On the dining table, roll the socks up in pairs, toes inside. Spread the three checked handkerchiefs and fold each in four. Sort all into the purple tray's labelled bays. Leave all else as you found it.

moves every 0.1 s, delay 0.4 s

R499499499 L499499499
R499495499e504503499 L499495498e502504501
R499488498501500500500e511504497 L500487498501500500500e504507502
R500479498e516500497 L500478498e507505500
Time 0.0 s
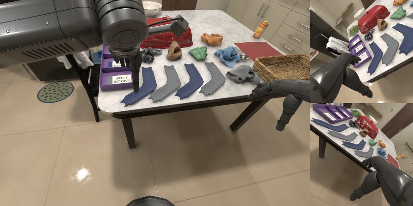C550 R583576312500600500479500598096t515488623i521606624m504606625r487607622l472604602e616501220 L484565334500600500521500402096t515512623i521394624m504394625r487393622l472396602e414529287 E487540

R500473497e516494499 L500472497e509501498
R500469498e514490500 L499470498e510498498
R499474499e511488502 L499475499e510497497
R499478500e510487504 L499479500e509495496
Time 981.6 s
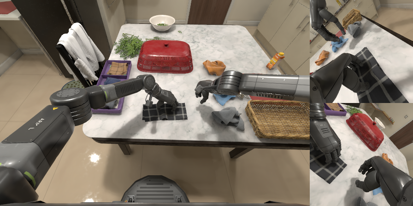C553 R555632358501600496481504598026t515527624i521567625m504568625r487568622l472570610e615550290 L514655358502600500400502501054t515489624i521421625m504418625r487421622l472419610e435582311 E500552

L498503498m500502500r500503500
Lm500502500l500502500
hold
hold
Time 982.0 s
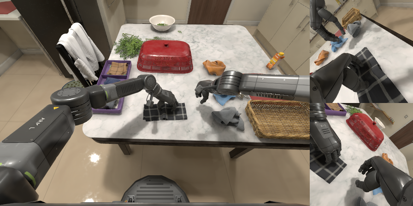C553 R555632358501600496481504598026t515527624i521567625m504568625r487568622l472570610e614550290 L514655357501600500400501501049t515486624i521423625m504421625r487426622l472424610e436582311 E500552

hold
L498503498499501501500t501499500i500499500m500501500r500498500l500498500
Lt501502500i500495500m500497500r500492500l500492500
L498503498500500501500t500501500i500496500r500491500l501492500
Lt500506500i500491500m500492500r500489500l501489500
Lt500503500i500495500m500496500r500496500l500496500
Lt501508500i500489500m500491500r500494500l500494499
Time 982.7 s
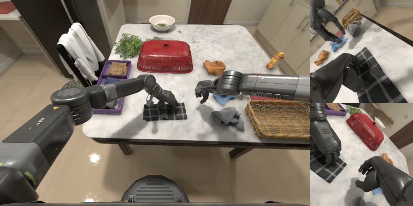C553 R555632358501600496481504598026t515527624i521567625m504568625r487568622l472570610e614550290 L514655357500600500400500501048t515486624i521423625m504422625r487428622l472426610e436582311 E500552

Lt501504500i501493500m500495501r500499500l500499499
Lt501510500i501488500m500490501r500494500l501497499
Lt500506500i501493500m500494501r500498500l500498500
Lt500511500i500489500m499489501r500494500l500494498
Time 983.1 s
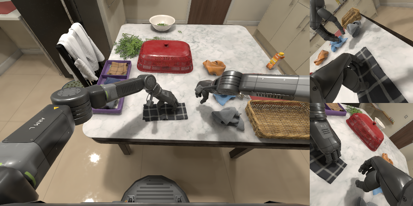C553 R555632358501600496481504598026t515527624i521567625m504568625r487568622l472570610e614550290 L514655357500600500400500501056t515489624i521418625m504417625r487416622l473414610e436582311 E500552

L500503498500500502500i500494500r500497500l500496499
Lt500510499i500498500m499485500r500494500l500495498
Lt500504499i500503500m500487500
Lt500498500m500489500
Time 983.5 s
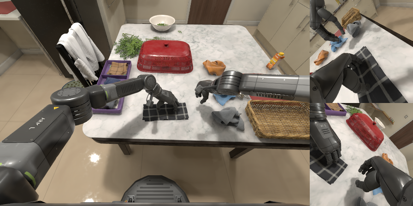C553 R555632358501600496481504598026t515527624i521567625m504568625r487568622l472570610e614550290 L514655357500600500400500501070t515496624i521408625m504413625r487412622l473411609e436582311 E500552

Lm500494501
L498500498t500496500i499502500
L498497498t500495501i499503501m500501501r500504500l499501501
L499493499t500491501i500505501m500505501
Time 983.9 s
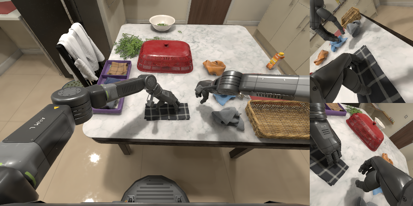C553 R555632358501600496481504598026t515527624i521567625m504568625r487568622l472570610e614550290 L514655357499600500400499501087t515505624i521404625m504402624r487405622l473407608e436582312 E500552

L500489499t500501500i500499500m501508500r500499500l499497499
L499490499t500503500i500498500
Lm500502500
hold
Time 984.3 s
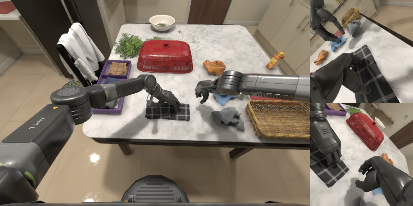C553 R555632358501600496481504598026t515527624i521567625m504568625r487568622l472570610e614550290 L514655357499600500400499501083t515500624i521406625m503398625r487406622l473407608e436581311 E500552

hold
hold
L501496501500502499500t500497500i500503500m500503500r500503500l501503501
L502494503500503499500m500505500r500504500l501504502
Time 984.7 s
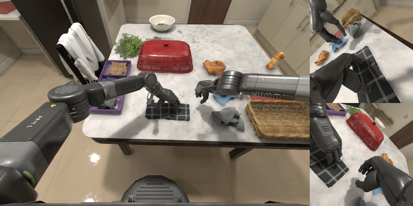C553 R555632358501600496481504598026t515527624i521567625m504568625r487568622l472570610e614550290 L514652357498600500400498501080t515501625i521405626m504406625r487405622l472404607e435580312 E500552

L503494504500503499500t500497500i500503500m500505500r500504500
L502496503500503499500t500497500i500503500m500505500r500505500l500503501
L501497502500503499500t500497500m500505500r500505500l500504501
L500498502500502499500t500497500i500503500
L500499501500502499500t500497500i500503500
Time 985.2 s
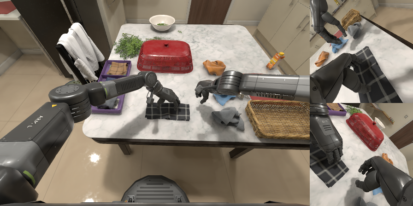C553 R555632358501600496481504598026t515527624i521567625m504568625r487568622l472570610e614550290 L515651358499600500400499503075t515499625i521408626m504408625r487408622l472407608e436580312 E500552

L500501500t500497500i500503500
L501503500t500501500i500499500
L500505500t500494500i500502500m500502500
L500507500t500499500i500501500m500500499l499496499
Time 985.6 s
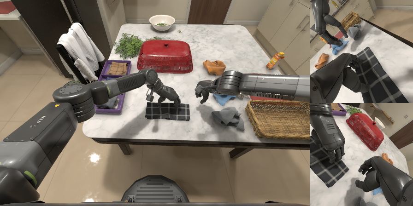C553 R555632358501600496481504598026t515527624i521567625m504568625r487568622l472570610e614550290 L515650359500600500400500507067t515495625i521411626m504414625r487413622l474415610e438580312 E500552

L499508500t500496500m500501500
L499505499500500499500t500501500i500501500m500499500l500500499
Ll500500499
hold
